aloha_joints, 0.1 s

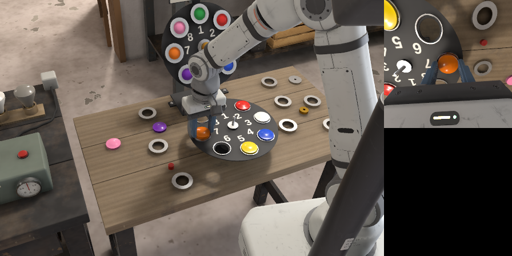R joints -35 21 120 0 39 22, 421 256 95, 0 0 -100, -23 97 0, 43. Torso joints 451. Camera -356 446 847, 72 -15 -68, -18 -98 2
[-0.619, 0.366, 2.089, -0.004, 0.687, 0.390, 0.39, 0.451]

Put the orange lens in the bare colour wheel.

[-0.619, 0.373, 2.091, -0.004, 0.678, 0.390, 0.36, 0.451]
